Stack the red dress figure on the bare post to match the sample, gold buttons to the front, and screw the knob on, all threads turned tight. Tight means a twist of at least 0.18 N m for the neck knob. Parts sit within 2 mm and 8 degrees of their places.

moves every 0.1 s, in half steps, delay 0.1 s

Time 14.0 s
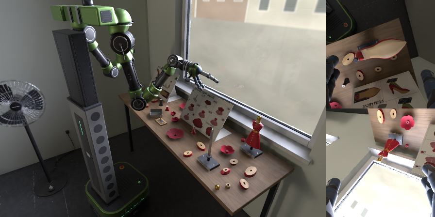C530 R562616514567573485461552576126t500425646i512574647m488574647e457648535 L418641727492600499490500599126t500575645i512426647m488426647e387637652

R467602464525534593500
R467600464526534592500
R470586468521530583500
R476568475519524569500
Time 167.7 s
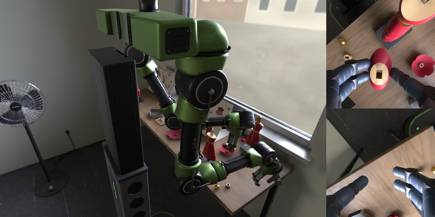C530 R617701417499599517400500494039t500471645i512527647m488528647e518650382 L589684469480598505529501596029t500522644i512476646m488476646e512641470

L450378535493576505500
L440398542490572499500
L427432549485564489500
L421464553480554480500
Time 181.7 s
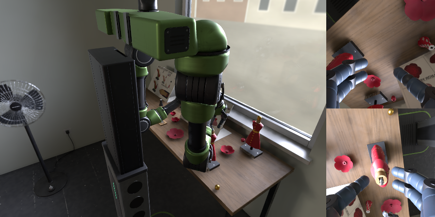C530 R570662480494600498409493459033t500475645i512525646m488525646e531648403 L548683524515598491514507599041t500529646i512471646m488472646e462650476

R570458396504542498500t500505500i500495500m500494500 L490544354480476502500
R579470387504548498500t500504500i500495500m500496500 L496546355478470502500
R581480383504554496500t500501500i500499500m500501500 L506546356476460502500
R584486381502556496500t500505498i500496499m500498499 L517548359476450502500
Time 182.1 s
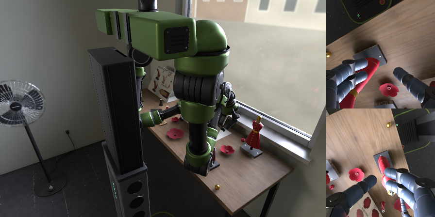C530 R580654464494600502402495478011t500486646i512514647m488515646e532649399 L546691499515597482500518598041t500529646i512471646m488472646e454649478

R584490381502556496500t500501500i500499500m500497500 L529548362474440500500
R586494382504556496500t500504499i500497499m500497500 L539548365474434500500
R586496382505556494500t500508497i500494498m500494498 L546548372474428502500
R584496381505556494500t500499500i500500501m500499500 L550548376476424502500
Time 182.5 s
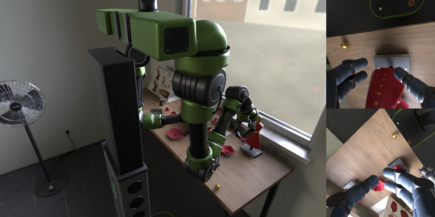C530 R594652444497600506401497511006t500489645i512512646m488512646e532650393 L550699475522594475469531590041t500529646i512471646m488472646e457650482

R584496381505556494500t500496501i500502501m500500501 L554548381476422504500
R584496381505556494500i500503501 L555550383479420506500
R586498382505556492500 L559554385481418512500
R586498382505556492500 L556556393488422519500
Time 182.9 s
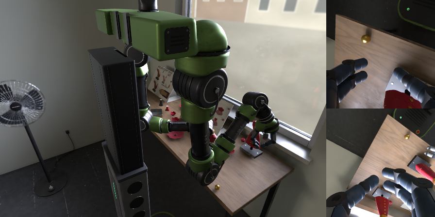C530 R609651424502599510409498542006t500488645i512511647m488511646e534650390 L558708455532591475434540563041t500529646i512471646m488472646e469651481

R586498382505556492500 L551558404496430526500
R579498391503552492500 L541550426503446528500
R567498406503546492500 L529540449507462529500
R547498432503534494500 L515524471508478523500
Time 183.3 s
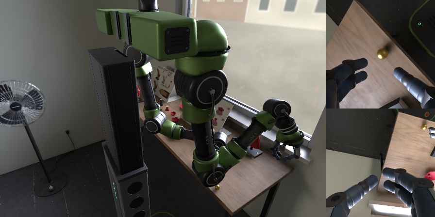C530 R623651404509599512427499568007t500487645i512511646m488511647e540649389 L567718438529595486409531529041t500529646i512471646m488472646e488649473

R524498462 L505512488
R507496487
hold
hold
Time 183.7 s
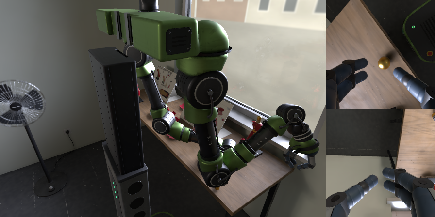C530 R629651395513598511438499578007t500487645i512511646m488511647e544648388 L569721435520598492404521521041t500529646i512471646m488471646e497646469

hold
hold
hold
hold
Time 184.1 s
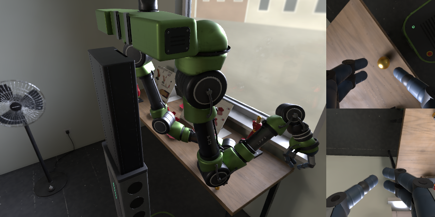C530 R629651395513598511438500579007t500487645i512511646m488511647e544648388 L569721435520598492404521521041t500529646i512471646m488471646e497646469

hold
hold
R496498502 L498522502507502515500
R496498502 L500544502511504529500
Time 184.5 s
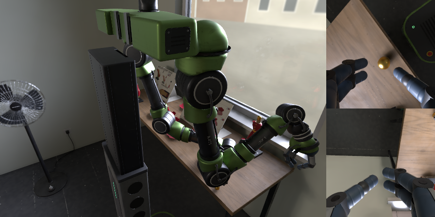C530 R629651395513598511438500578007t500487645i512511646m488511647e544648388 L569721435520598492404521521041t500529646i512471646m488471646e497646469

L502554500513506533500
L502550500511504529500
L500534502
L496520502503502508500
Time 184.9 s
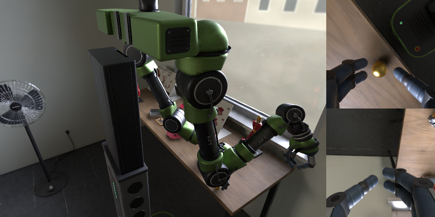C530 R629651395513598511438500578007t500487645i512511646m488511647e544648388 L569731435502600499403502524041t500529646i512471646m488471646e511640463

hold
L496502502
hold
Lt500496500i500503500m500504500
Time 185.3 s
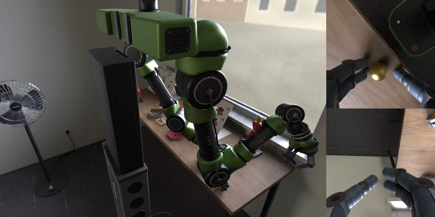C530 R629651395514598511438500578007t500487645i512511646m488511647e544648388 L569732435500600500403500525040t500529645i512471646m488471646e515637461

Lt500488500i500511500m500512500
hold
Lt500488500i500511500m500512500
Lt500495500i500511500m500510500
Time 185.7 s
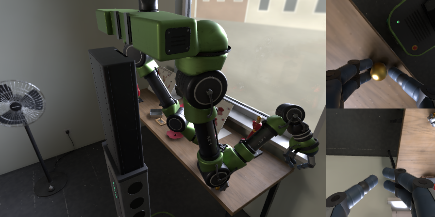C530 R629651395513598511438500578007t500487645i512511646m488511647e544648388 L569732435500600500403500525022t500520646i512480646m488481647e515637461

Lt500495500i500504500m500505500
Lt500498499i500499500m500501499
Lt500492497i500502498m500504498
Lt500487495i500507497m500508497
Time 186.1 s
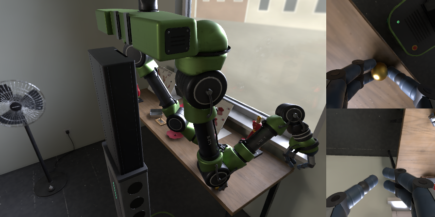C530 R629651395513598511438500578007t500487645i512511646m488511647e544648388 L569732435500600500403500525016t500517646i512484647m488484647e515637461

Lt500485494i500510496m500511496
Lt500487495
Lm500511496
hold
